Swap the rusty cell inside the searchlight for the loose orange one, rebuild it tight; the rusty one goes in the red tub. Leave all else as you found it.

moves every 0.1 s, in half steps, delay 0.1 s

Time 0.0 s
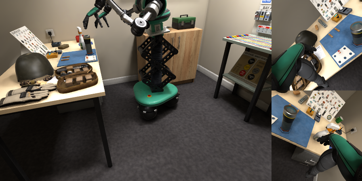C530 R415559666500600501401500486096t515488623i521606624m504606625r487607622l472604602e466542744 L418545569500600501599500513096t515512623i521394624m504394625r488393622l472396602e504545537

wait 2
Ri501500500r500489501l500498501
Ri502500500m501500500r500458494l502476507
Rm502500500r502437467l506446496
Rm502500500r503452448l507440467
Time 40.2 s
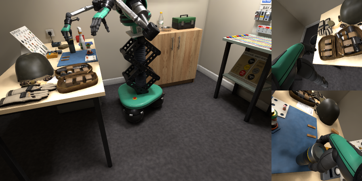C530 R337581640500600500487500401056t516510625i524582626m507581626r490543556l478542551e400513715 L443545507500600500568500573096t515512623i521394624m504394625r488393622l472396602e524552530

Rt500497500i499502500m500503500
Rt499494500i499507500m500508500r500499502l500499501
Rt499492500i500510500m500510500r500497504l501497503
Ri500507500r500498506l501498505
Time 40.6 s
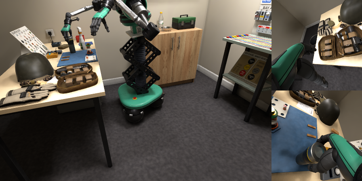C530 R337581640500600500488500401070t515504625i523590626m507589626r490541558l478540553e400513715 L443545507500600500568500573096t515512623i521394624m504394625r488393622l472396602e524552530

Rm500503499r500499505l501499503
R501480498r500500504l500500502
R501454498l500500502
R500432500500504500500r500500502
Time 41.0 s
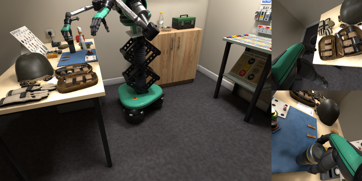C530 R337577640500600500488500401076t515501625i523592626m507592625r490540564l478539557e400511716 L443545507500600500568500573096t515512623i521394624m504394625r488393622l472396602e524552530

R503428500500508500500m500498500r500500502l501500503e506460511
R525436490500514500500t500506500i500494500m500493500e514448523
R555450477500522500500t500510500i500490500m500488500e519444533
R583472464500528500500t500510500i500490500m500488500
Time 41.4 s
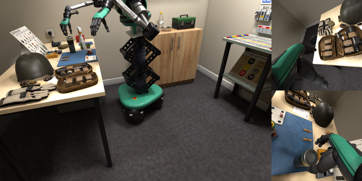C530 R342565638500600500478500402064t515506625i523586626m507585625r490540566l479539559e403502720 L443545507500600500568500573096t515512623i521394624m504394625r488393622l472396602e524552530

R596486457500530500500t500510500i500490500m500488500
R603498455500530497500t500509500i500489500m500490500
R605500454500530497500t500509500i500493500m500495500e518446500
R605500454500530497500t500508500i500494500m500497500e511466496
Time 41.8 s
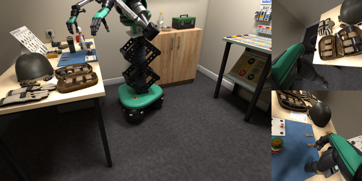C530 R362563629500600500459500409039t515518625i523574626m507572625r490540566l479539559e407490723 L443545507500600500568500573096t515512623i521394624m504394625r488393622l472396602e524552530

R605500454500532500500t500503499i500496499m500496499e504480490
R601510455500532500500i500498500m500499500
R592526456498532499500t500501500
R563556470500530497500
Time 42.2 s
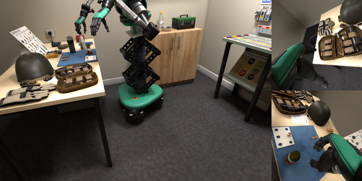C530 R382565620499600500440500420033t515522624i523570626m507570625r490540566l479539559e407486719 L444545508500600500568500573096t515512623i521394624m504394625r488393622l472396602e524552530

R530580484498530499500
R508580497500524500500
R500562500500514500500e483532477
R499534502e492514488
